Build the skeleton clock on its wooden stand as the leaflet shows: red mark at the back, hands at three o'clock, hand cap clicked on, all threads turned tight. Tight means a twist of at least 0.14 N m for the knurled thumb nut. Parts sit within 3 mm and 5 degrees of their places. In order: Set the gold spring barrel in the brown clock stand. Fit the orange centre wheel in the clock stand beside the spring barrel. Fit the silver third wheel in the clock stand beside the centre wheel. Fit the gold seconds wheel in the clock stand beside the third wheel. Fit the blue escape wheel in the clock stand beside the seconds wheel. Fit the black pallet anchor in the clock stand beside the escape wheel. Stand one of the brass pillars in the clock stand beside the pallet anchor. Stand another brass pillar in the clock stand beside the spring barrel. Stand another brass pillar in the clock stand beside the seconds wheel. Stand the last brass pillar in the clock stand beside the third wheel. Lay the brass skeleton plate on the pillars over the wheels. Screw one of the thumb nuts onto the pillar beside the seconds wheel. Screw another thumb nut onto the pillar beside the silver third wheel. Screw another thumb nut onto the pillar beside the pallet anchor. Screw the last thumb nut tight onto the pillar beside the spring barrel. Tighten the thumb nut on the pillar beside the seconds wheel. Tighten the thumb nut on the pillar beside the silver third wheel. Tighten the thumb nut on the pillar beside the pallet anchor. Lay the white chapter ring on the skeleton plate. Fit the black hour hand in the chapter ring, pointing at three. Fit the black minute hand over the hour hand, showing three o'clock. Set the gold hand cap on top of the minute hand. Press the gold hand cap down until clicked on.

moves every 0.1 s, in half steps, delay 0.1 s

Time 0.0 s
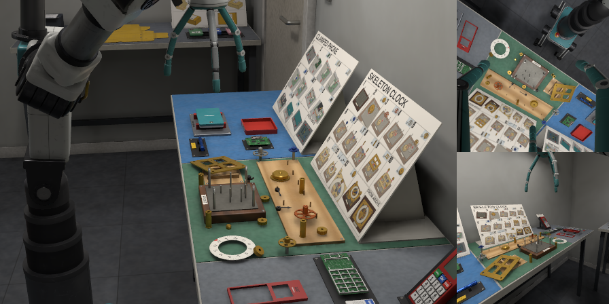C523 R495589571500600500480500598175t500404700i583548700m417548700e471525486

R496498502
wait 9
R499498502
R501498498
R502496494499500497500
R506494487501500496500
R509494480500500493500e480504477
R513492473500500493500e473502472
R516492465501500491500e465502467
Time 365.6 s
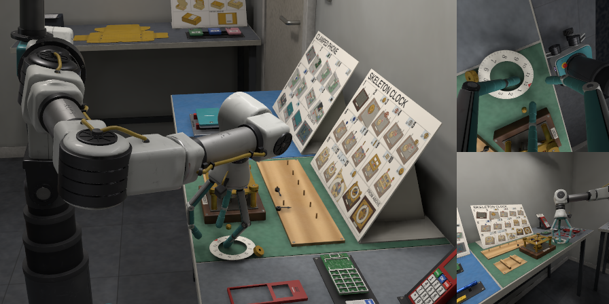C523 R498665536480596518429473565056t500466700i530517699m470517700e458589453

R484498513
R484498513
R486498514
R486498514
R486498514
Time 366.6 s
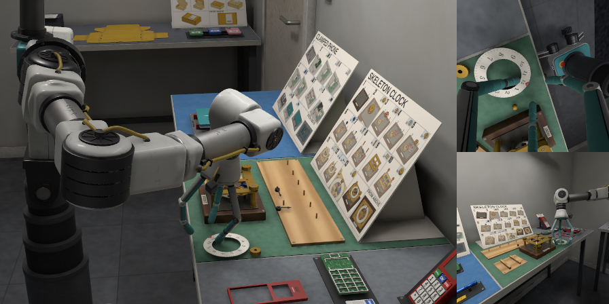C523 R494664539480596518429473565056t500466699i530517699m470517700e458589453

R501470498t500500501
hold
hold
hold
hold
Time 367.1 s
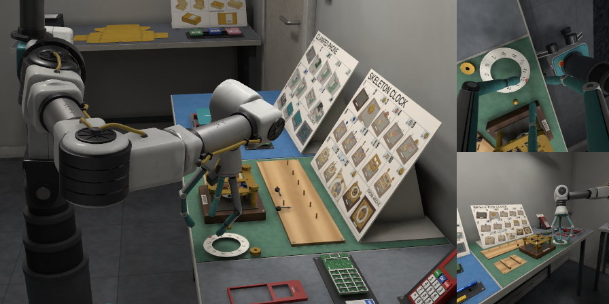C523 R495660539480596518429473565056t500465700i530517699m470517700e458589453

R499478502
R498456503
R498434503e498484499
R498426503e500482500
R496440502e498484499
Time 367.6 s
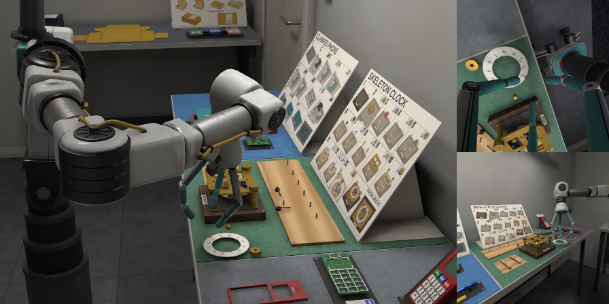C523 R495652539480596518429473565056t500465700i530517699m470517700e459587453

hold
hold
hold
R499496502
hold
Rm500501500
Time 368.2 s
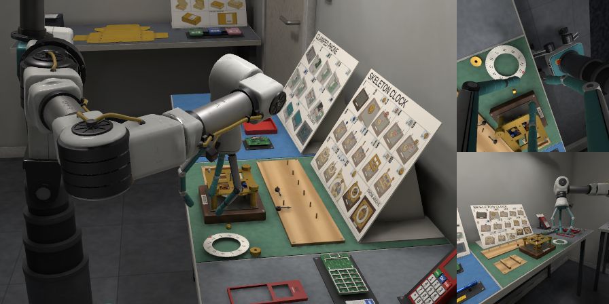C523 R494648539480596518429473565056t500465700i530517699m470517700e459586453

Rt500491502i508505502m492505502
Rt500471504i525515504m475515504
Rt500455502i542524502m458524502
Rt500455498i543525498m457525498
Rt500468496i529517496m471517496
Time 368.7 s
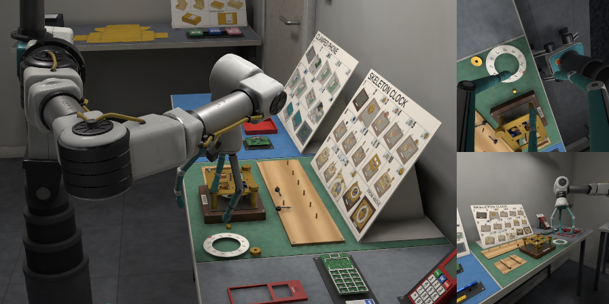C523 R495648539480596518429473565133t500427703i563536703m436537704e459586453

Rt500484497
hold
hold
R513502492504468491500t500502500i498499500m503498500
R528506483507436483500t500508500i493496500m507496500
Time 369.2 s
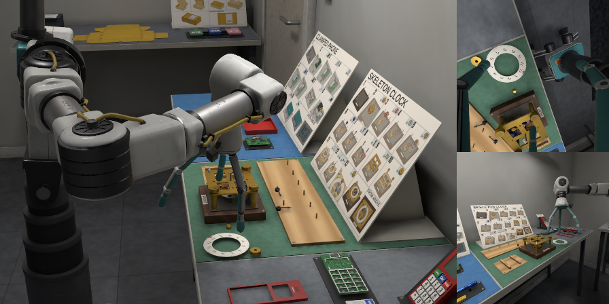C523 R495648539480596518429473565175t500404700i583548700m416548700e459586453

R541516475510404475500t500511500i490494500m510494500
R546524471512384472500t500511499i491494499m508495499
R544526474509382472500t500511499i491495499m508495499
R540526476508386474500t500512500i490494500m509495499
R533524479506400477500t500513500i489494500m510494500
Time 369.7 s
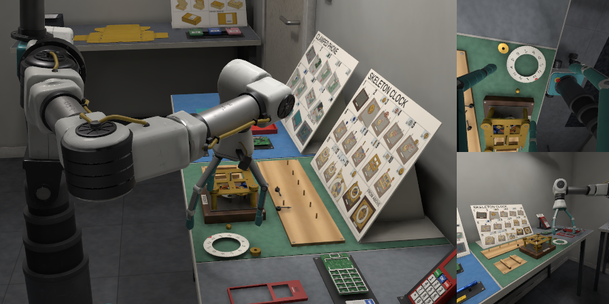C523 R503652533485598513401484506146t500421699i569540699m431540700e460587454

R528522483505414482500t500513500i489494500m510494500
R524518485503424485500t500512500i490494500m511494500
R523518487502428487500t500513500i489494500m510494500
R522516488502428487500t500513500i489494500m511494500e502494501
R522518486502428487500t500512500i489494500m511494500e497494498
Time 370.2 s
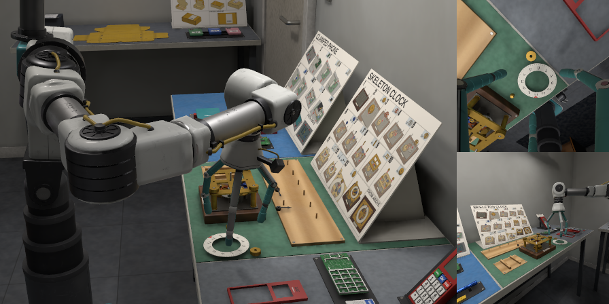C523 R509657530490599509413495452106t500442699i551530699m447530699e461588454

R521518487501430488500t500512500i489494500m511494500e498498499
R521520487499430487500t500512491i490494497m511494500
R521520487498430489500t500512482i490494487m510494491
R519520489498430489500t500512472i490494478m510494482
R519520489497430491500t500512478i490494473m510494471
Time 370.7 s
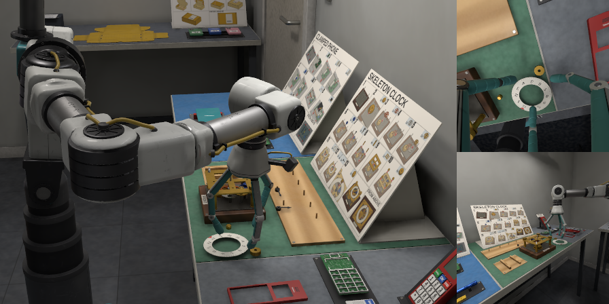C523 R514661527494600505444501417064t500464685i533519691m466520694e462588454

R517524490497430491500t500511487i491495481m509495477
R517524490497430491500t500508496i491495491m509495487
R516528491498430492500t500503499i498499498m503498496
R514536493497434493500t500502500i497498500m503498500
R512542493496442495500t500502499i498499499m502499499
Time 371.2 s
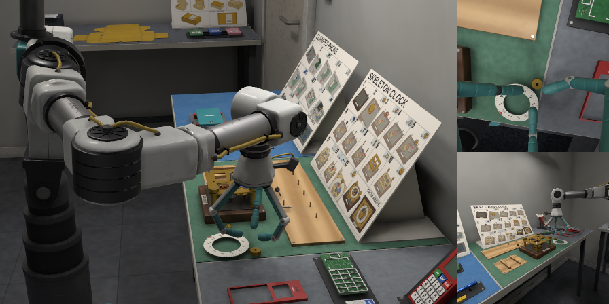C523 R518666524498600502488502401036t500477667i521512668m478513667e463589455

R508534496496460495500t500504498i495497497m505497498
Rt500501500i499499500m501500500
Rt500499501m501500501
hold
hold
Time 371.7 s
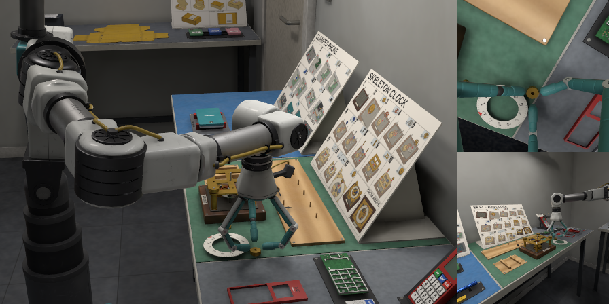C523 R520671523500600500510500400030t500479667i519511667m481511667e463590455

hold
R499500502
R499502502
R497506501
R496508502
R496510502
R496510502
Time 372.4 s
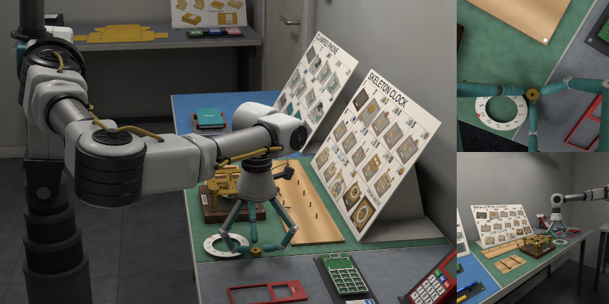C523 R520673523500600500510500400031t500478667i519511668m481511668e463590455

R499510502
R499510502
R499510502
hold
R496504502
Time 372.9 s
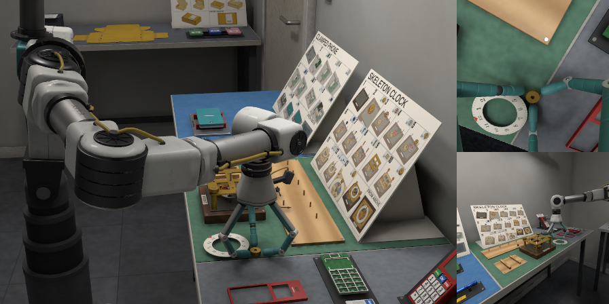C523 R520675523500600500510500400031t500478667i519511668m481511668e463591455

R496502502
R496502502
hold
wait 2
Rt500502501i497499500m502498500
Rt500508501i493496500m507495500
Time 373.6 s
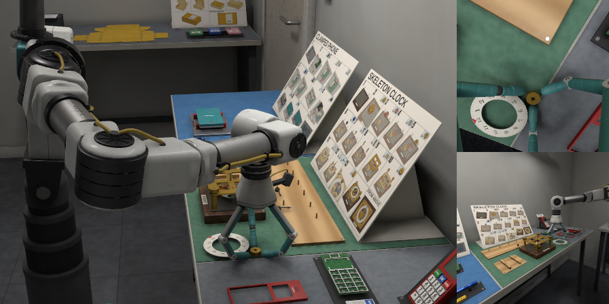C523 R519676523500600500510500400030t500479667i519511668m481511668e463591455

Rt500510501i496497500m504497500
Rt500505500i496497500m505498500
Rt500500499i498499499m502499499
Rt500501498i495497497m505497497
Rt500504497i492496495m507495495
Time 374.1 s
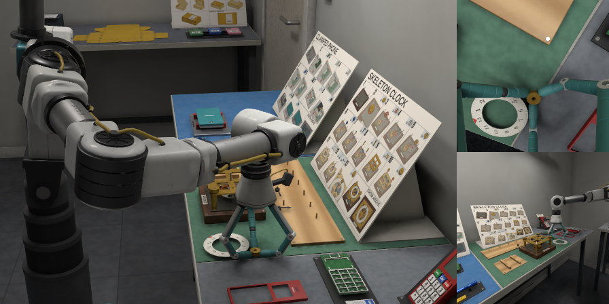C523 R519676523500600500510500400018t500485667i514508668m486508668e463591455

Rt500506497i492496495m508495495
R499498502i493496496m507496496
hold
hold
R499480502
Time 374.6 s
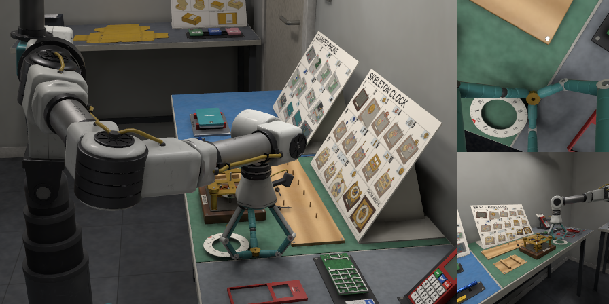C523 R519676523500600500510500400017t500486666i513508666m487507667e463591455

R499460502500496500500
R497430505500476500500
R494408513500452500500
R484404538500422500500e516480508
R472414563499400502500e534482518
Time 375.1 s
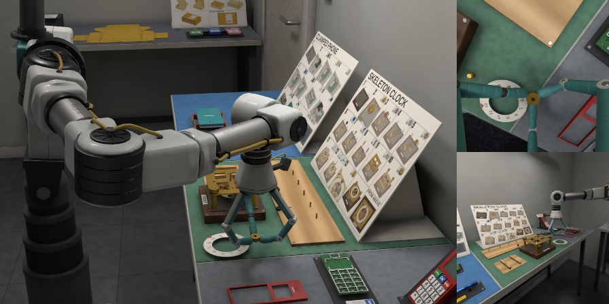C523 R519664525500600500529500404017t500486666i513508666m487507667e463589455

R461436590499384502500e550488529
R456454605499378502500e562494537
R450468614500376500500
R451476616500376500500
R450480618500374500500
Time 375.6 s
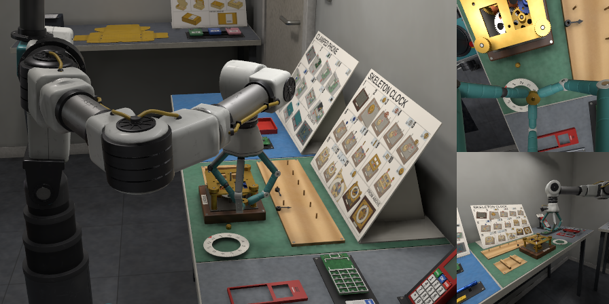C523 R511655544500600500589500454017t500486666i513508666m487507667e476587463

R451480619500374500500
R450480618502374501500
R450482618502376501500e578498584
R450482618502376501500
R450482618500376500500
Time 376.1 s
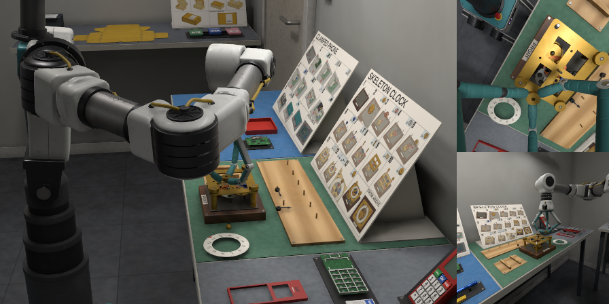C523 R502652566500600500594500535017t500486666i513508666m487507667e492588479

R450488618500376500500
R451496612500380500500
R459514593502402501500
R469526568502428501500
R480526540502458501500
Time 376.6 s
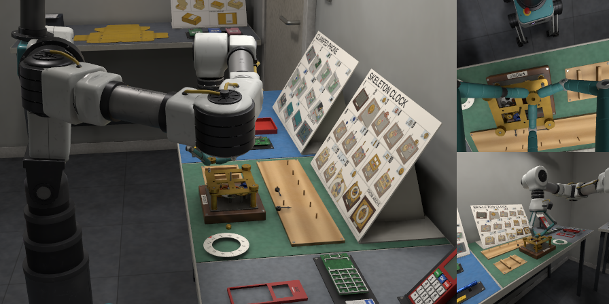C523 R494653586499600500546500589017t500486666i513508666m487507667e505589499

hold
R494506508501492498500
hold
hold
hold
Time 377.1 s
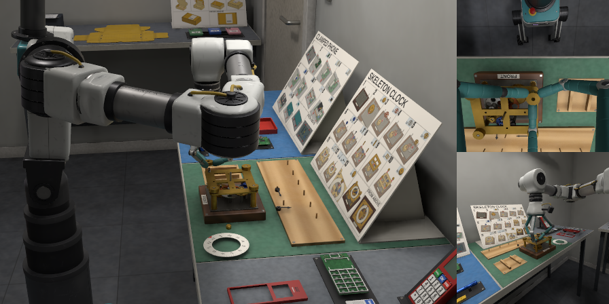C523 R493655588500600501538500593017t500486666i513508666m487507667e506591501

hold
R499500502
R500502500498500499500
R500504500e498496499
R499504502
R499504502i493496497m508497496
R497504501
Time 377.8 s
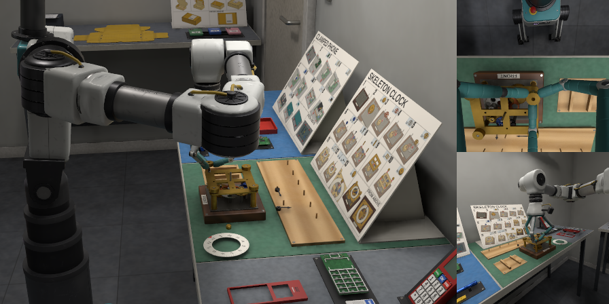C523 R493656588500600500538500593017t500486666i513508666m487507667e506590501

R497504501
R497504501
R496506502
R498510503
hold
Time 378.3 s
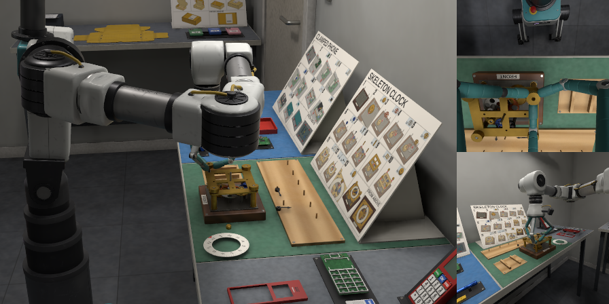C523 R493657588500600500538500593017t500486666i513508667m487508667e506591501

R499506502
hold
hold
hold
R496500502500524500500
